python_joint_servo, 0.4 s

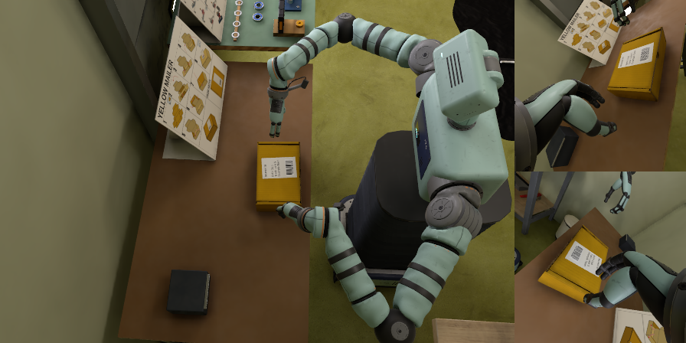R joints 63 54 -47 98 118 -79 -9, 502 -123 972, 1 0 -100, 18 98 1, 40, tips 13 13 104, 18 65 105, 3 66 106. L joints 49 73 -37 128 89 -77 52, 447 196 992, 1 -1 -100, -82 56 -1, 40, tips 12 -13 104, 18 -65 105, 3 -66 105. Torso joints 252. Base. Camera 478 605 2183, 6 -42 -90, -100 -6 -4
right.servo_j([1.108, 0.949, -0.821, 1.704, 2.052, -1.381, -0.155])
right.gripper.move(0.040)
right.move_thumb(0.013, 0.013, 0.104)
right.move_index(0.018, 0.065, 0.105)
right.move_middle(0.003, 0.066, 0.106)
left.servo_j([0.855, 1.278, -0.638, 2.237, 1.546, -1.338, 0.903])
left.gripper.move(0.040)
left.move_thumb(0.012, -0.013, 0.104)
left.move_index(0.018, -0.065, 0.105)
left.move_middle(0.003, -0.066, 0.105)
torso.move(0.252)
base.move(0.000, 0.000, 0.000)

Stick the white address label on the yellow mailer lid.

right.servo_j([1.010, 1.176, -0.740, 1.850, 2.111, -1.339, -0.106])
right.gripper.move(0.041)
right.move_index(0.017, 0.066, 0.106)
left.servo_j([0.861, 1.285, -0.640, 2.234, 1.560, -1.348, 0.903])
left.move_thumb(0.013, -0.013, 0.104)
left.move_middle(0.003, -0.065, 0.106)
